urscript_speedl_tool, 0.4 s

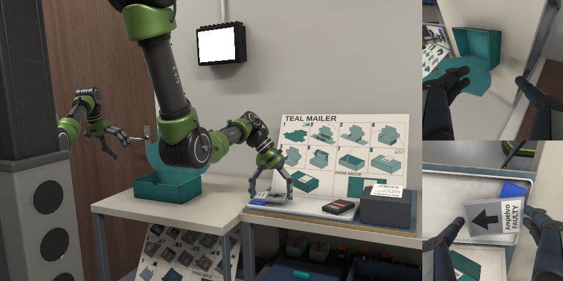R 174 371 1125, 0 100 0, -94 0 34, 103, tips 0 -60 146, 12 60 147, -12 60 148. L -377 242 1400, 64 76 -10, -64 60 48, 79, tips 0 49 145, 12 -47 147, -12 -48 147. Base. Camera 418, -1 16 99, 100 6 0

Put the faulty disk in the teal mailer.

speedl(in_tool([0.000, 0.000, 0.000, 0.00, 0.00, 0.00]), a=5) # right
rq_move(93) # right
set_thumb([0.000, 0.043, 0.001]) # right
set_index([0.000, -0.036, 0.000]) # right
set_middle([0.000, -0.034, 0.001]) # right
speedl(in_tool([0.000, 0.000, 0.000, 0.00, 0.00, 0.00]), a=5) # left
rq_move(93) # left
set_thumb([0.000, 0.000, 0.000]) # left
set_index([0.000, 0.000, 0.000]) # left
set_middle([0.000, 0.000, 0.000]) # left
set_base([0.000, 0.000, 0.000])
